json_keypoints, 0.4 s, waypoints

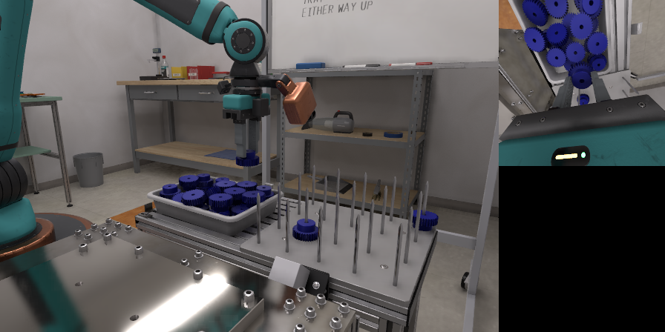R 750 82 150, -2 1 -100, 34 94 1, 34. Camera 960 -615 300, -27 93 -25, 96 28 -1
{"arm": {"points": [752.2, 80.5, 269.6, 740.8, 56.7, 149.4, 759.1, 107.9, 149.9]}}

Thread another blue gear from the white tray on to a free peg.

{"arm": {"points": [866.7, 59.6, 267.9, 857.2, 40.6, 147.6, 872.8, 84.3, 148.4]}}
